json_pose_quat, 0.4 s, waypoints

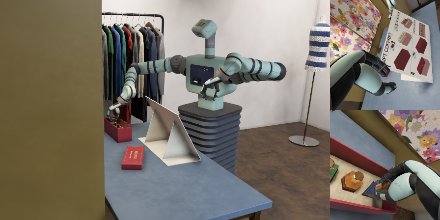R 504 -352 86, -1 0 -100, 79 -61 -1, 11, tips 13 28 104, 17 52 105, 3 51 104. L 452 345 351, -1 0 -100, -40 91 0, 23, tips 12 -22 104, 17 -58 105, 4 -57 105. Base. Camera 1691 1260 707, -69 -67 -27, -71 71 3
{"right": {"position": [0.504, -0.352, 0.086], "rotation": [0.001, -0.898, -0.439, 0.006], "gripper": 0.011, "thumb": [0.013, 0.028, 0.104], "index": [0.017, 0.052, 0.105], "middle": [0.003, 0.051, 0.104]}, "left": {"position": [0.452, 0.345, 0.351], "rotation": [0.005, 0.207, -0.978, 0.000], "gripper": 0.023, "thumb": [0.012, -0.022, 0.104], "index": [0.017, -0.058, 0.105], "middle": [0.004, -0.057, 0.105]}, "base": [0.000, 0.000, 0.000]}

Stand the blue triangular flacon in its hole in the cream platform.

{"right": {"position": [0.504, -0.351, 0.075], "rotation": [-0.001, -0.898, -0.439, -0.001], "gripper": 0.000, "thumb": [0.014, 0.040, 0.100], "index": [0.017, 0.043, 0.102], "middle": [0.004, 0.048, 0.102]}}
